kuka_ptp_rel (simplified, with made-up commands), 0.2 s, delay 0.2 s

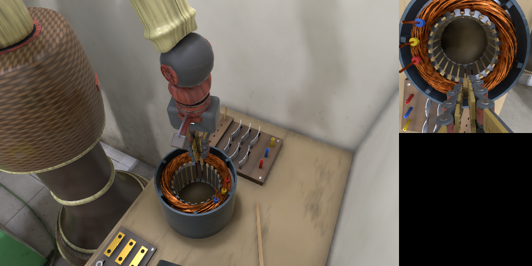R joints 45 22 46 87 16 26 -117, 427 -340 173, 6 10 -99, -85 53 0, 6. Torso joints 391. Camera 335 -710 684, 16 63 -76, 95 -29 -4

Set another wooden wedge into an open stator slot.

GRIP(0.0)
